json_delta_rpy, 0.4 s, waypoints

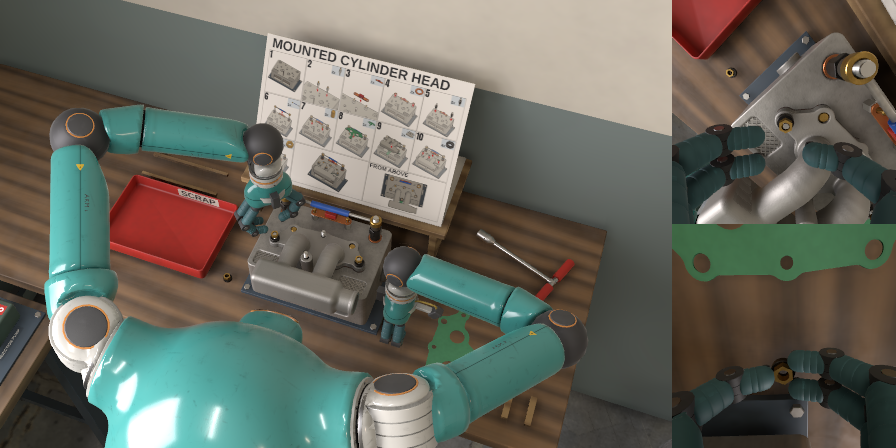R 374 -177 18, 1 0 -100, -100 9 -1, 9, tips 0 -16 130, 12 11 131, -12 11 130. L 444 94 191, 0 1 -100, 64 -77 -1, 27, tips 0 22 129, 12 -22 131, -12 -21 130. Base. Camera -434 -298 1531, 55 17 -82, 26 -96 -2

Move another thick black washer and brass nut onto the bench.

{"right": {"position": {"x": 0.3, "y": -0.2, "z": -16.2}, "rotation": {"roll": 0.0, "pitch": 0.0, "yaw": -0.2}, "grip": 0.00, "thumb": {"thumb_x": 0.0, "thumb_y": 5.4, "thumb_z": -3.1}, "index": {"index_x": 0.0, "index_y": -5.5, "index_z": -3.0}, "middle": {"middle_x": 0.0, "middle_y": -3.5, "middle_z": -1.9}}, "left": {"position": {"x": 1.0, "y": -0.2, "z": -46.1}, "rotation": {"roll": 0.0, "pitch": -0.1, "yaw": 0.0}, "thumb": {"thumb_x": 0.0, "thumb_y": 0.3, "thumb_z": 0.6}, "index": {"index_x": 0.0, "index_y": 0.5, "index_z": -0.3}, "middle": {"middle_x": 0.0, "middle_y": 0.0, "middle_z": 0.1}}, "base": {"forward": -0.1, "left": 0.1, "turn_left": 0.0}}
